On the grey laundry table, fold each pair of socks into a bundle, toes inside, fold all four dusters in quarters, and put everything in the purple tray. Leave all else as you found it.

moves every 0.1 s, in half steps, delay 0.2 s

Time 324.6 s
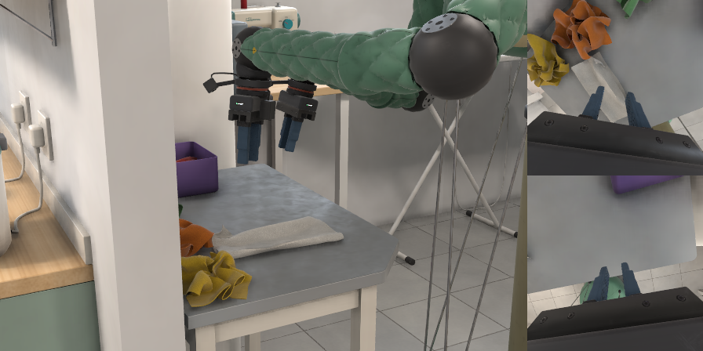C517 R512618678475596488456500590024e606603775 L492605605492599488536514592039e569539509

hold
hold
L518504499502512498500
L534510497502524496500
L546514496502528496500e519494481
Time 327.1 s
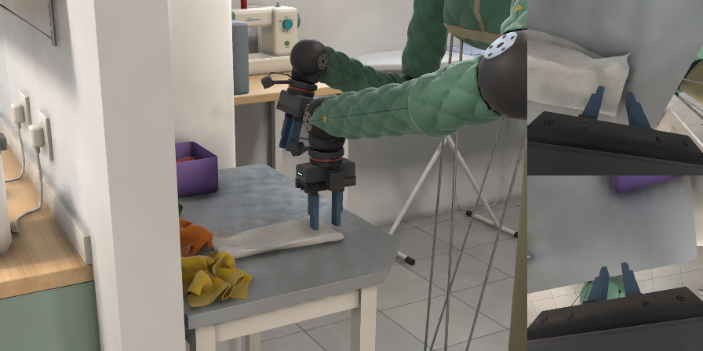C517 R512618678475596488456500590024e606603775 L530638601500600500590500544039e590544498

hold
L502502500502500500494
hold
hold
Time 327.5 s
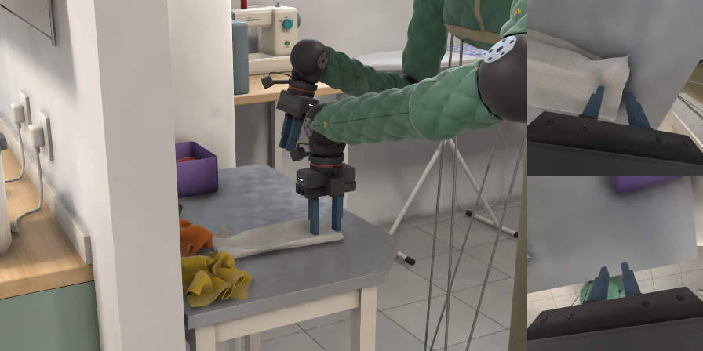C517 R512618678475596488456500590024e606603775 L530640601499600500590501544039e590545498

hold
L502500502500500498500
hold
L502500502500500500493
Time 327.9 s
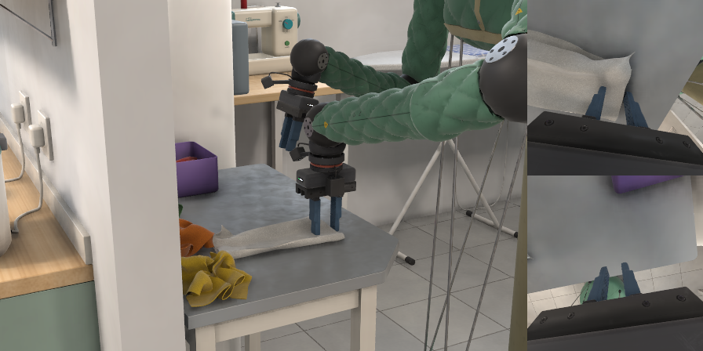C517 R512618678475596488456500590024e606603775 L530640601499600500590501544033e591545498

L502500502500500500500
hold
hold
L504500500500500500490
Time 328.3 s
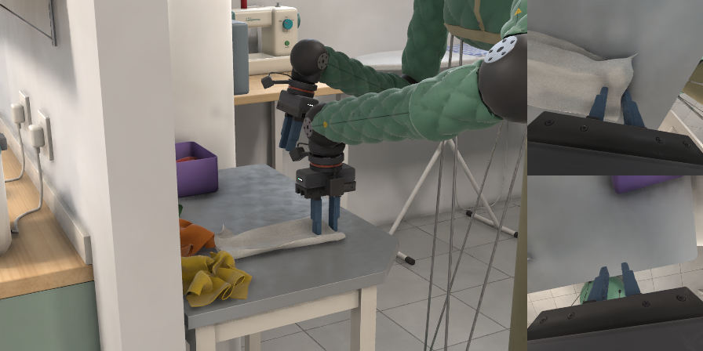C517 R512618678475596488456500590024e606603775 L530640601499600500590500544026e590545498

L504500500500500500490
L502502500500500498503
L502502500500500498494
L500502500500500500490
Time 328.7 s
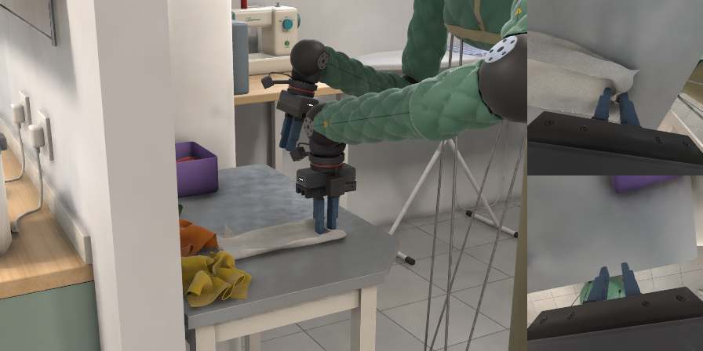C517 R512618678475596488456500590024e606603775 L531640601500600500590500544019e590545498

L500502500500500500490
hold
L502502500500500500496
hold
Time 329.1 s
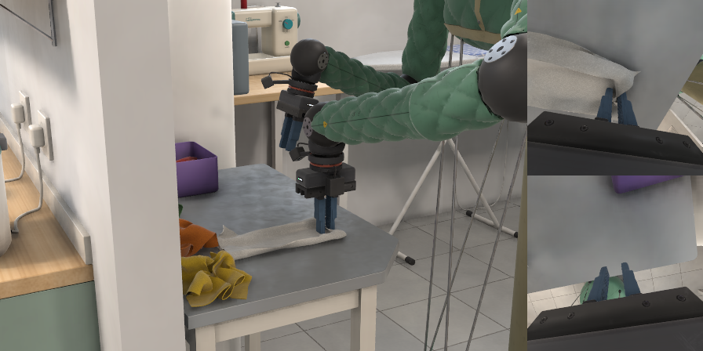C517 R512618678475596488456500590024e606603775 L530640601500600500590500544011e590545498

L502502502500500500504
hold
L502502500500500500495
L502502500
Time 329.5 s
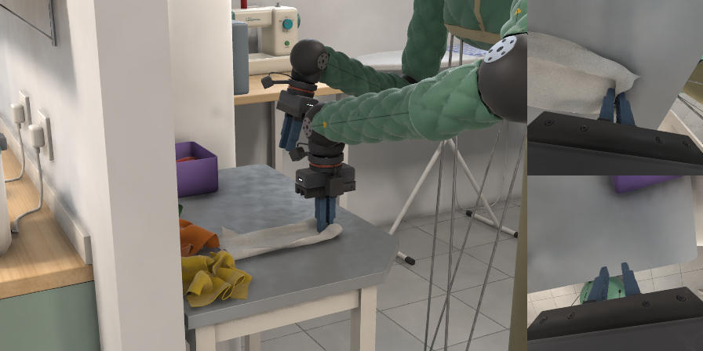C517 R512618678475596488456500590024e606603775 L530640601500600500590500544006e590545498

hold
hold
hold
hold
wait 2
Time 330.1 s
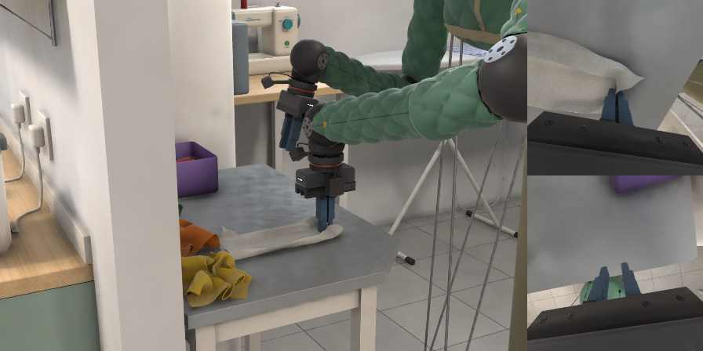C517 R512618678475596488456500590024e606603775 L530640601500600500590500544002e590545498

L500500500
L496496498
L494494498
L496492498500500500510
L502492502500500502500
L508494504498500504516
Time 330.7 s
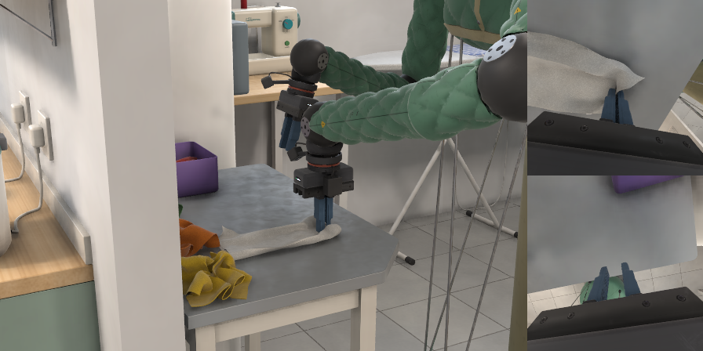C517 R512618678475596488456500590024e606603775 L529640601500600500590500544002e590545498

L514496506498500504500
L518496509498500504513
L516496509498500506500
L514496506498500506500
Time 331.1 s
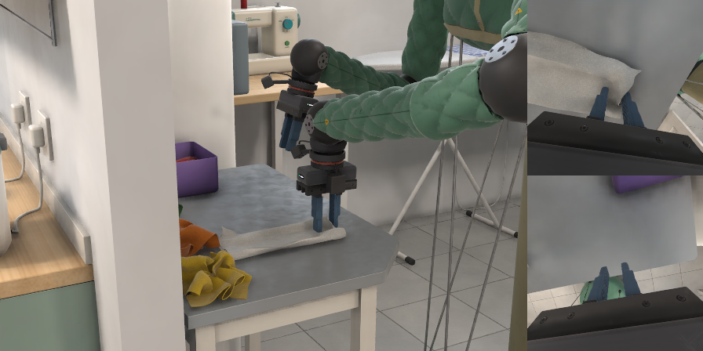C517 R512618678475596488456500590024e606603775 L531639601498600499590502544035e591545498

L508498502498500506500
L504502502496500506500
L504504502
L502504502498500502500
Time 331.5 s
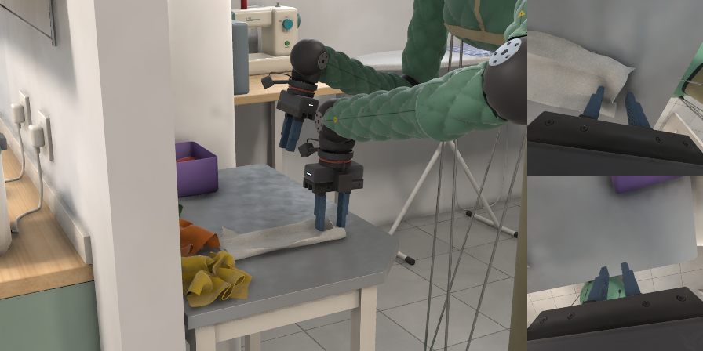C517 R512618678475596488456500590024e606603775 L533639602494600497589507544038e592546498

L502506502
L502506502500500502500
hold
hold
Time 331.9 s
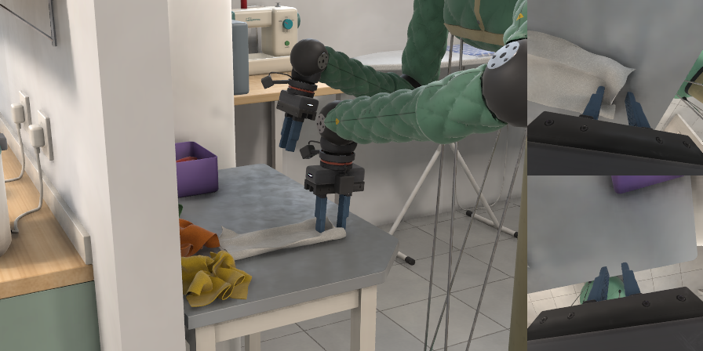C517 R512618678475596488456500590024e606603775 L533640602492600496589509544038e592547498

hold
L500504500498500502495
L498504500498500504489
L496504498
L492504496500500504494
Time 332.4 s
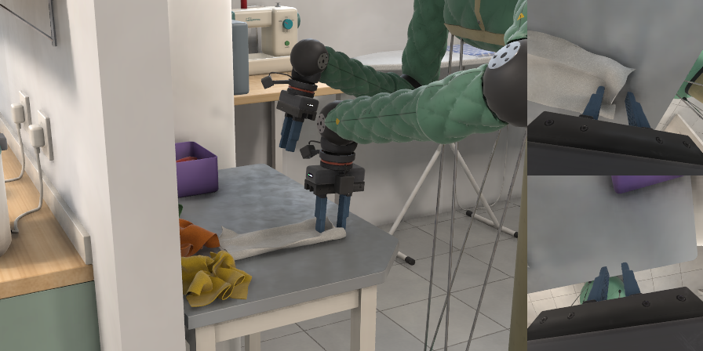C517 R512618678475596488456500590024e606603775 L533640602492600496589509544038e592547498

L490504494498500504500
L488504494498500504490
L488504494498500506493
L490504496498500506496
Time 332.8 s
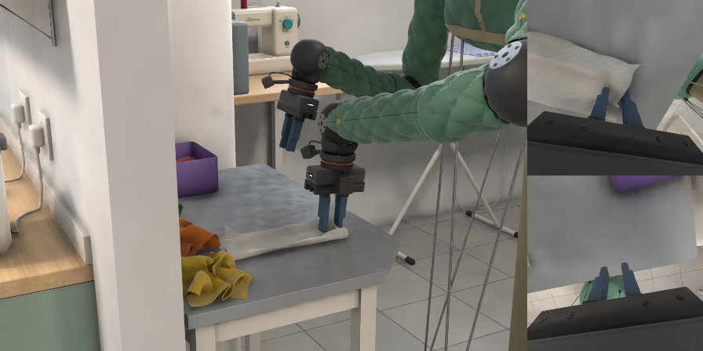C517 R513618678475596488456500590024e605603775 L533640602491600496589510544023e592547498

L492504496
L492504496498498504494
L492504496498498504500e492498502
L496506498498500504500
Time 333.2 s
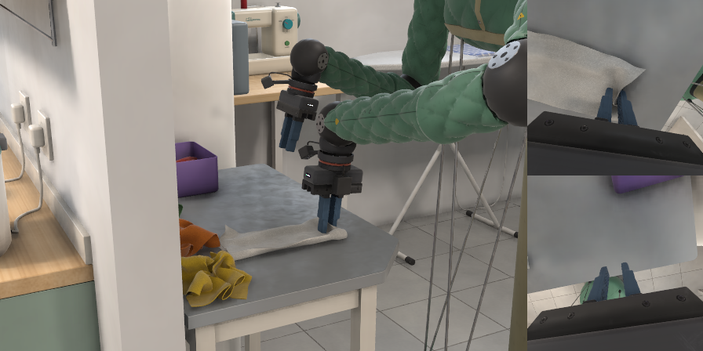C517 R512618678475596488456500590024e605603774 L531640601489599495589512544010e592547498

L498504498
hold
L500504498500500502500
hold
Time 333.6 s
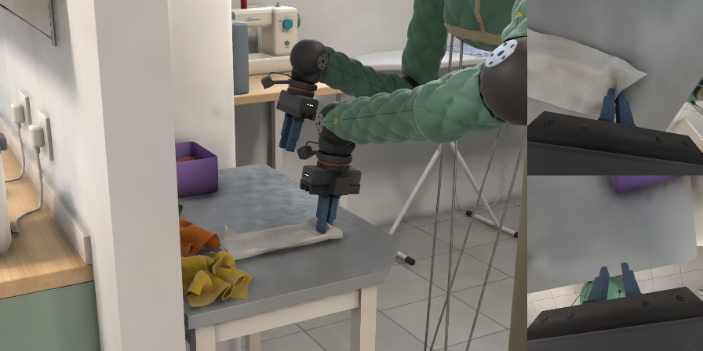C517 R512618678475596488456500590024e605603775 L530640601487599494589515544005e591546498

hold
L498498498498500502500
L498492498
L500484500498500504495
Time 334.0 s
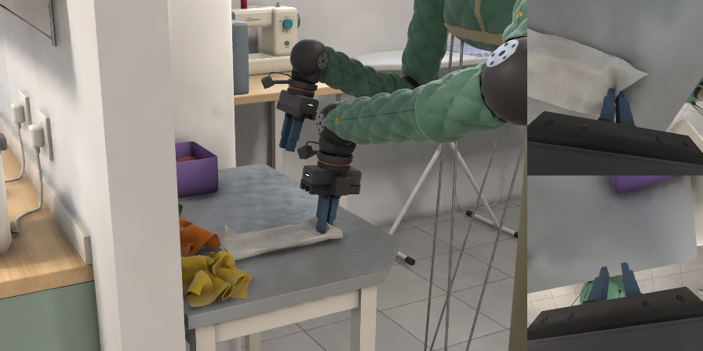C517 R512618678475596488456500590024e605603775 L530640601486599494589515544005e591546498

L502476500
L500470500498500504500
L496464498498500504500
L490458496498500504500
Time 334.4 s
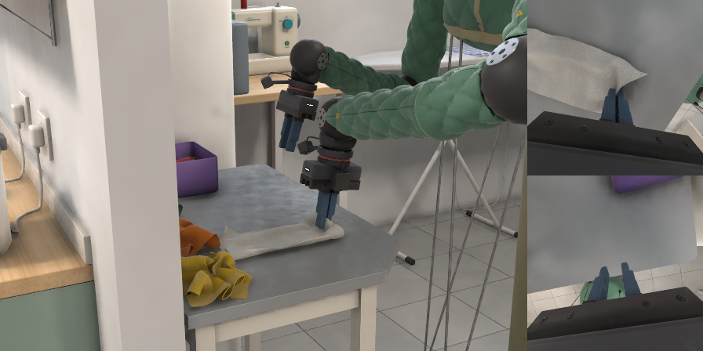C517 R512618678475596488456500590024e605603775 L529637600484598492588518544002e591545498

L486454496498500504500
L484452495498500504500
L486454494498500504500
L488462496498500504500e488478496
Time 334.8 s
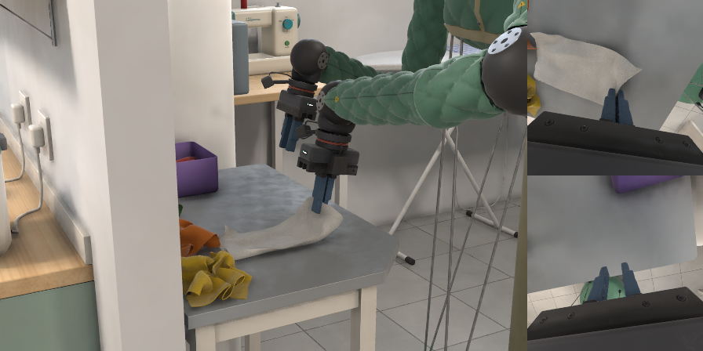C517 R512618678475596488456500590024e605603775 L527629600482598491588520543002e591542496

L492472498498500504500
L496482500
hold
L500496500500500502500
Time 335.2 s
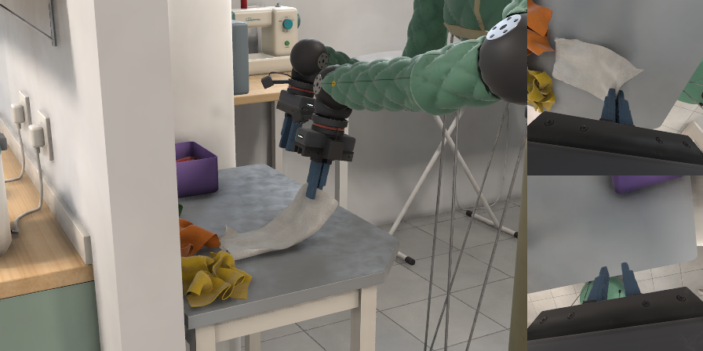C517 R512618678475596488456500590024e606603775 L524621598479597490587524543002e589538495

hold
L502498502
hold
hold
hold
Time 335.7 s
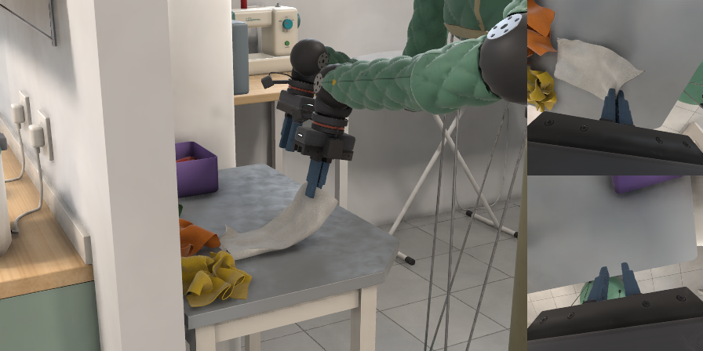C517 R512618678475596488456500590024e606603775 L524621598478597490587524543002e589538494

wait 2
L496484500
L490472498498500502500
L484462497
L484458497
L480452495500500502500
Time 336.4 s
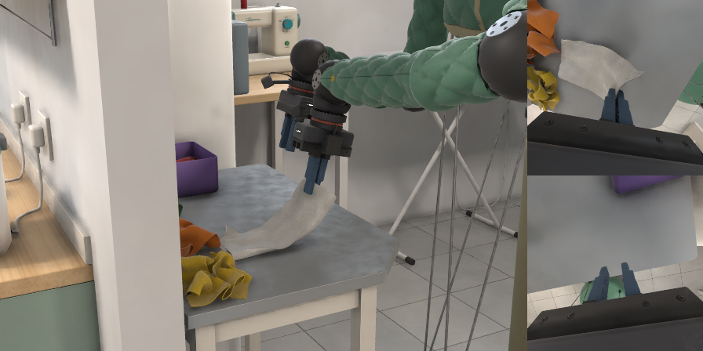C517 R512618678475596488456500590024e606603775 L522618598478597489587525543002e589537494

L478450493
L480450495498500502500
L478446495e482474497
L476446495498500502500e480470497
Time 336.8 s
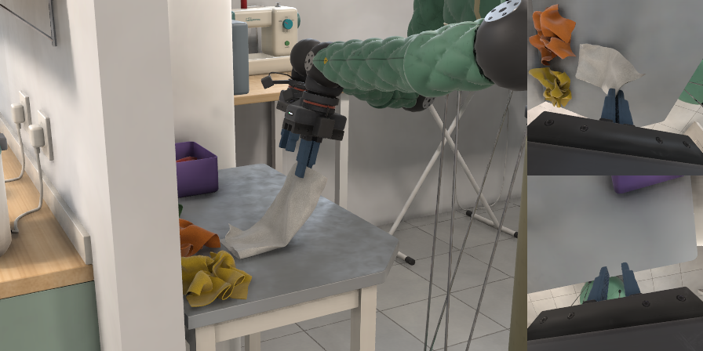C517 R512618678475596488456500590024e606603775 L518609597477597489587526543002e587533493

L478448497e482474499
L478446501500500502500e482476501
L478446505500500504500
L474444507
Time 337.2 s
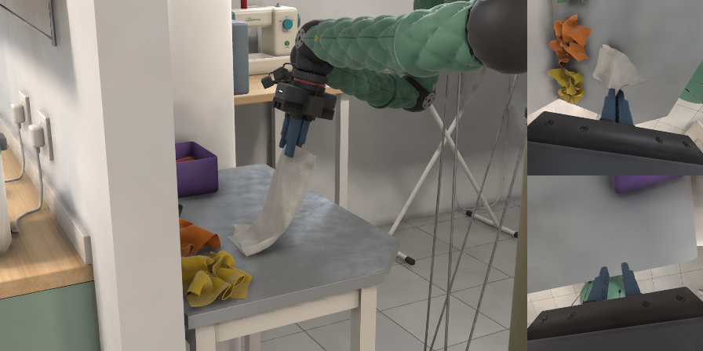C517 R512618678475596488456500590024e606603775 L513598596476596488586527542002e584527492

L472442511498500502500
L469442517
L467442521498500502500
L469444523
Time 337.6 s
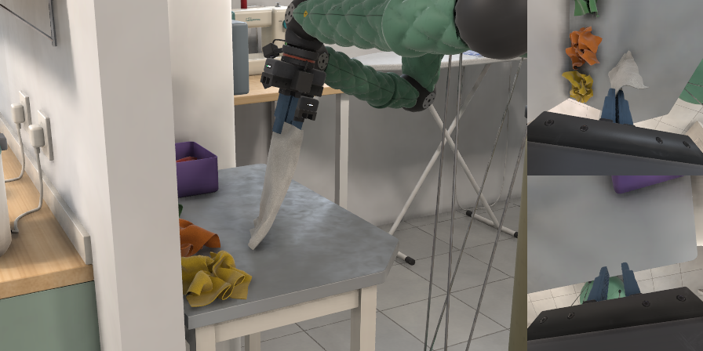C517 R512618678475596488456500590024e606603775 L507587597474596488586529542002e579522493

L467444525e457476523
L467452527500498502500
L467456531498500504500
L467462533
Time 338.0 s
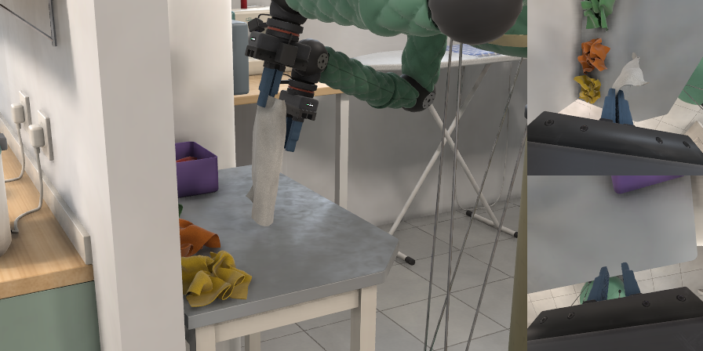C517 R512618678475596488456500590024e606603775 L500575602474596487586529542002e571517497

L463462539500500504500
L460464545
L460466549
L456466557498500502500
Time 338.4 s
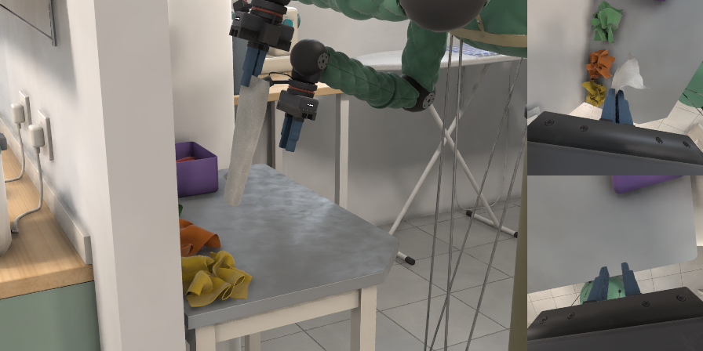C517 R512618678475596488456500590024e606603775 L492567609472595486585531542002e562514503

L454466560e440484558
L454470562e442484560
L454472562500500504500
L456476563
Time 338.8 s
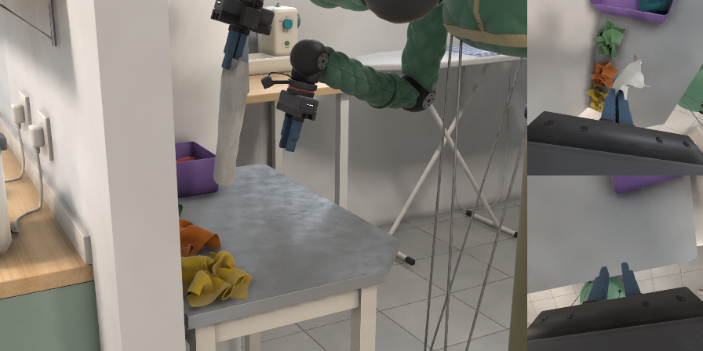C517 R512618678475596488456500590024e606603775 L482560620471595485585532542002e550512514

L458480561
L460486559500500502500
L462490557
L464494553
